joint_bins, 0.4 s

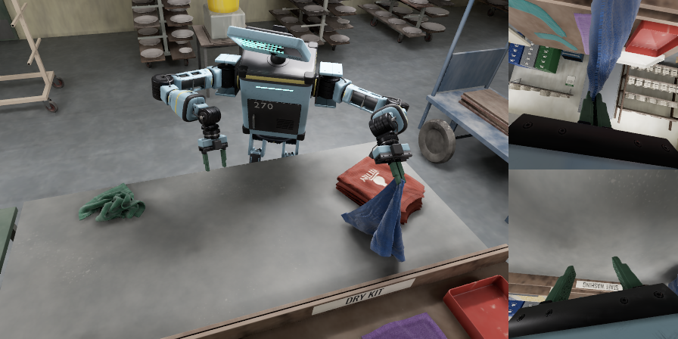R joints 117 48 -97 110 80 -68 20, 533 -185 1061, 39 18 -90, -68 72 -15, 68. L joints 109 59 -73 85 43 -63 50, 683 483 1238, 85 30 -43, -34 94 0, 3. Torso joints 475. Base. Camera 1585 131 2004, -74 -11 -66, -17 99 3

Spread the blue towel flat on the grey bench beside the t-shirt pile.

128 128 128 128 128 128 128 157 143 112 138 124 128 118 117 1 128 128 128 128
